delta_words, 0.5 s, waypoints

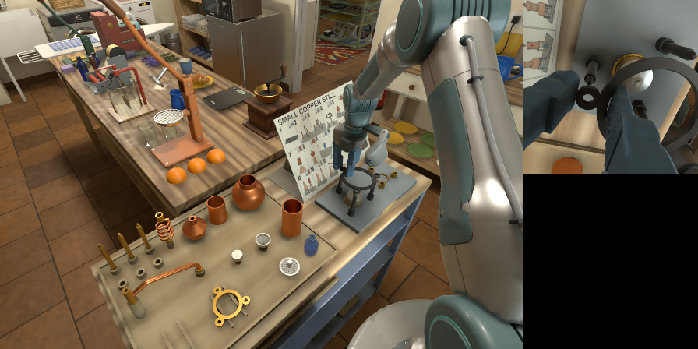R 259 609 707, 3 100 -5, 64 -6 -76, 30. Base. Camera 738, -2 66 75, 100 3 0

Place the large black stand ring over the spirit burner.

R right 4 down 11 away 7 tipaway 0 close 30 B500500500
